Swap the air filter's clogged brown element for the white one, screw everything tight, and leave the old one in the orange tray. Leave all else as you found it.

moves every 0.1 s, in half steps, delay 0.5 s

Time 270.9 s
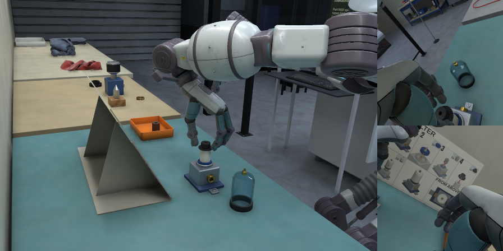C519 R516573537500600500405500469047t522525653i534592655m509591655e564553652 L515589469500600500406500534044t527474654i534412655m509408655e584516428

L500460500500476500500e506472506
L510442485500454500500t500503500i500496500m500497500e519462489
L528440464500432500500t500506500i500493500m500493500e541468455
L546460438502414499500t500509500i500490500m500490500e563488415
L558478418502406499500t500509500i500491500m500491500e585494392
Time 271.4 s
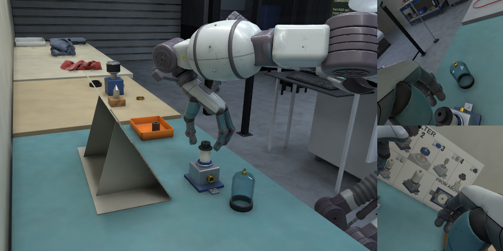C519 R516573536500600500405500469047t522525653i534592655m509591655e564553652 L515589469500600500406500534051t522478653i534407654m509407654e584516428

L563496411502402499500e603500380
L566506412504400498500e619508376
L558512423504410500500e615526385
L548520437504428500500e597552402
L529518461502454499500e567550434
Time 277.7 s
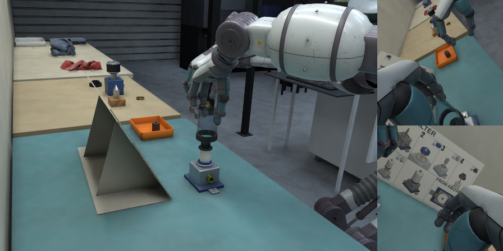C519 R516573536500600500405500469047t522525653i534592655m509591655e564553652 L516570469501600500558500419046t522475653i534409654m509407654e625518388

L497552499
L499550498
L500552500e496516497
L500548500e497508499
L500538500e497508499
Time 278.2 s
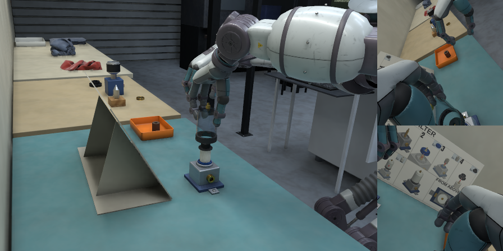C519 R516573536500600500405500469047t522525653i534592655m509591655e564553652 L516573469500600500558500418046t522475653i534409654m509407654e625518387

L500526500
L500516500
L500514500
L500508500
Lt501473494i498515497m500514497
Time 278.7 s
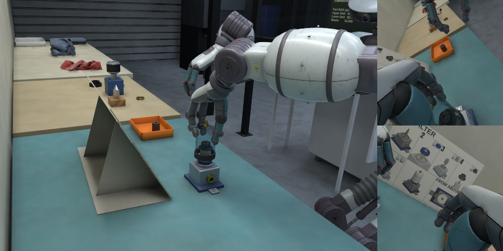C519 R516573536500600500405500469047t522525653i534592655m509591655e564553652 L516584469500600500558500418046t522475653i534409654m509407654e624523387

hold
hold
hold
L499504498500532500500
L498502496500564500500e460530519
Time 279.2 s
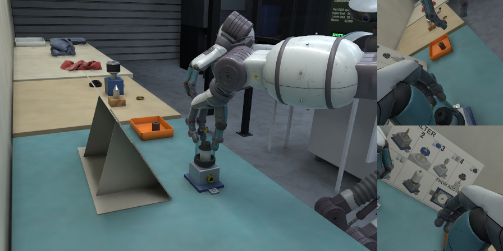C519 R516573536500600500405500469047t522525653i534592655m509591655e564553652 L516589469500600500558500418046t522475653i534409654m509408654e624525386

L498504496500588500500
L496502497499596498500e424528548
L496502497499602498500
L496502497499606498500e411516574
Re502500504 L496502497499606498500
L496502497497606499500e415498585
L497502499497606499500
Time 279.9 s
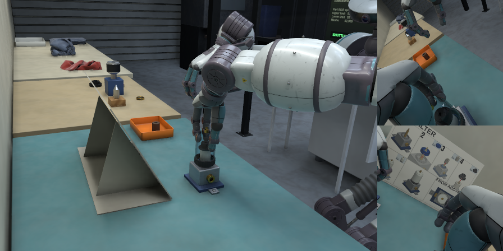C519 R516573536500600500405500469047t522525653i534592655m509591655e563554652 L516589469499600500534500406046t522475653i534409654m509407654e617529389

L496500500496606500500e431486583
Re499504498 L498502501495606498500e444468581
Re499504498 L497500504495606498500e457424580
L497500504496606500500e471412573
L499500503496606500500e486420558
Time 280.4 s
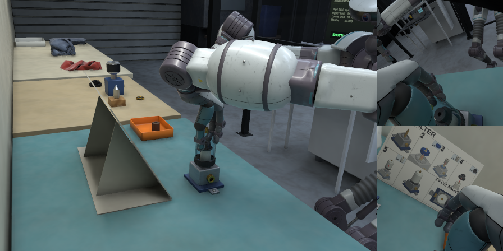C519 R516574536500600500405500469047t522525653i534592655m509591655e564553652 L516589468499600502442501419046t521475653i534409654m509407655e597535405

L501500502496584500500e491442542
L501500502496546500500
hold
hold
L500500500500500500500
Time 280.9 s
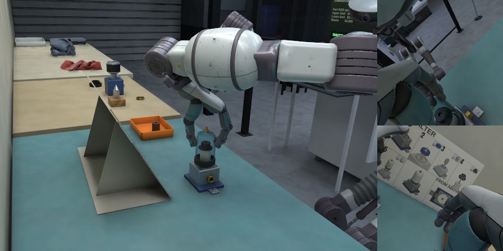C519 R516573536500600500405500469047t522525653i534592655m509591655e564553652 L515589468500600502400500496046t522475653i534410654m509408655e585523423

hold
Lt500479495i499511498m500510497
Lt500493499i500504499m500504499
Lt500501500i500499500m500499500
L501498502
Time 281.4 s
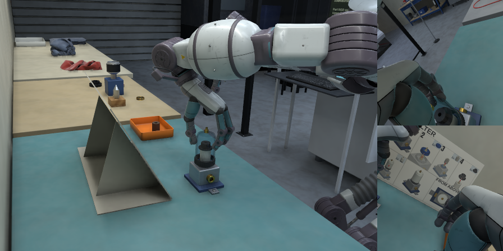C519 R516573536500600500405500469047t522525653i534592655m509591655e564553652 L515589469500600500406500533046t522476653i534410654m509408654e584516428

Li500499500m500499500
Lt500500499i500499500m500499500
L500500500t500502500i500497500m500497500
Lt500505500i500494500m500495500
Lt499504500i500495500m500497500
Lt499502500
L500500500500494500500t499500500
L500500500500456500500e503504494
L501500497500416500500t500499500
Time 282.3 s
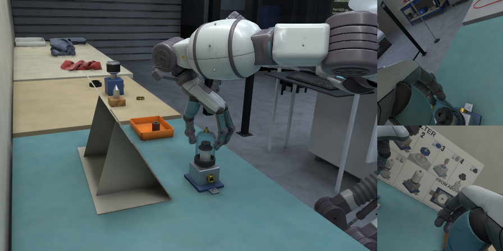C519 R516573536500600500405500469047t522525653i534592655m509591655e564553652 L515588469500600500406500533053t522479653i534407654m509405655e584516428

L500500496500390500500e520514462
L500502496502386499500
L502500499503384501500e545504432
L504500498504384500500
L504496498504384500500e572526402
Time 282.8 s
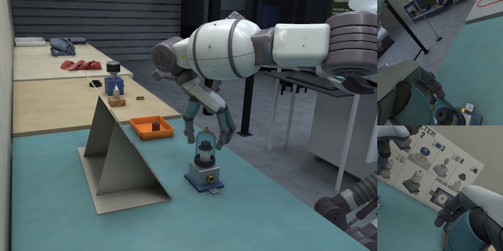C519 R516573536500600500405500469047t522525653i534592655m509591655e564553652 L515588469500600500403500524060t521483653i534402654m509402655e585516428

L503500496504386500500e582540396
L501500497504386503500
L502498499504386503500e597492415
L502494504504390503500
L504496503504396503500e584458449
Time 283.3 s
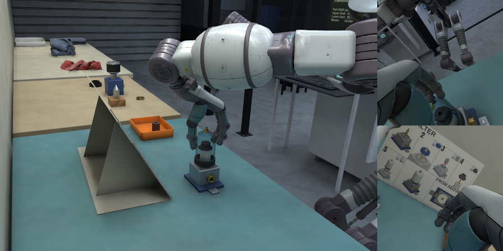C519 R516573536500600500405500469047t522525653i534592655m509591655e564553652 L515589469500600498425499434059t522482653i534402654m509402655e593518415

L501500502504406503500
L500500500504416503500e559436484
L501500502502424504500
L501498502500430504500
L501498502500438504500e524430519
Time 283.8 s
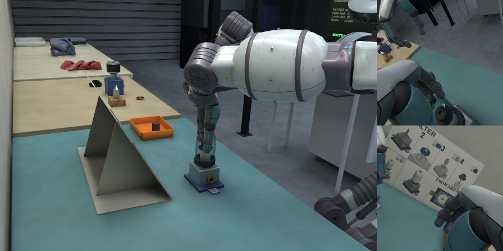C519 R516573536500600500405500469047t522525653i534592655m509591655e564553652 L515588468501600498512498401059t522482653i534402654m509402655e613520395

L501500502501442502500e514448517
L502502499500444500500e507470512
L500502500498442501500e500484509
L500500500499440503500e496506500
L499498503499438503500e485524497
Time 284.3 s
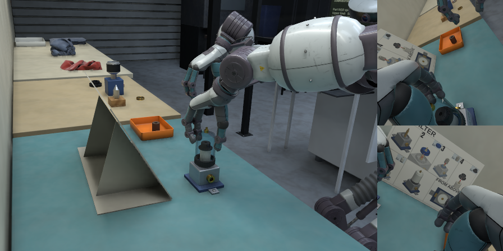C519 R516573536500600500405500469047t522525653i534592655m509591655e564553652 L515589469501600500575499434059t522482653i534402654m509402655e626503392

L498500501498434501500e474534498
L498502501497420499500e456548503
L497502499498404501500e436566512
L498500501498392501500e416582525
L498500501497388499500
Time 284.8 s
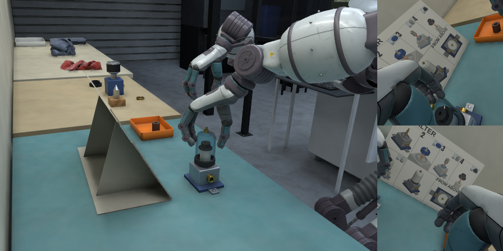C519 R516573536500600500405500469047t522525653i534592655m509591655e564553652 L516589469501600501597499478059t522482653i534402654m509402655e627497395

L498502501497386499500
L498500501496386497500e410482595
L500500500496386497500e420484592
L500500500496386497500e429482591
L499502498496384497500e438478591
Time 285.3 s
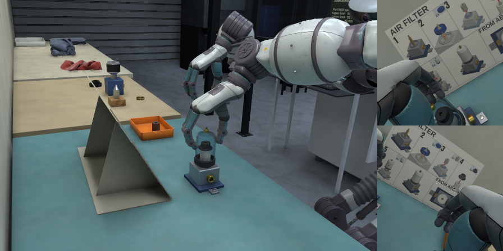C519 R516573536500600500405500469047t522525653i534592655m509591655e564553652 L516588469500600502588499548059t522482653i534402654m509402655e616511396

L497500499497386495500t500499500i499501500m500501500e450466591
L497498499498408496500t500496500i500504500m500505500e465474569
L500498500498438496500t500495500i500505500m500505500e478484546
L502498499499458498500i500505500m500505500e485482535
L502498499499462498500t500496500i500505500m500505500e489482531
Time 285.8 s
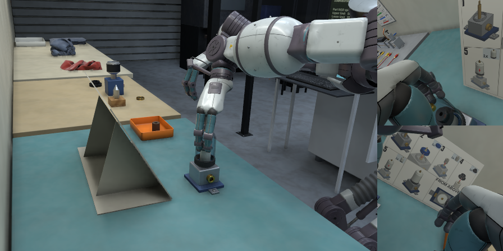C519 R516573536500600500405500469047t522525653i534592655m509591655e564553652 L515588469499600502519498598059t522482653i534402654m509402655e596511415

L501500502499462498500t500501500i500505500m500505500e495450553
L500502500501464497500t501492499i499503500m499504499e501420577
L498498501500474500500t502481497i499506499m499507498e503428569
Lt503470494i498511498m499512496
Li499513497
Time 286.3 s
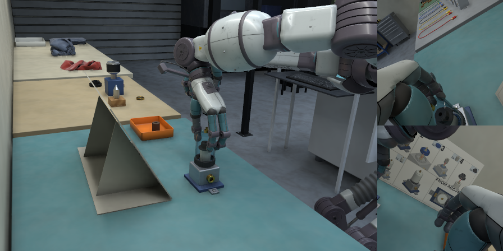C519 R516573536500600500405500469047t522525653i534592655m509591655e564553652 L515589469500600500442500582051t521479653i534407654m509407655e588505429

L499500498502504499500t502471493i498516496m500515495
L499500498500536500500i499515497e509498484
L500500500500578500500e519506455
L500500500500606500500e530514429
L500500500501612502500e536530407
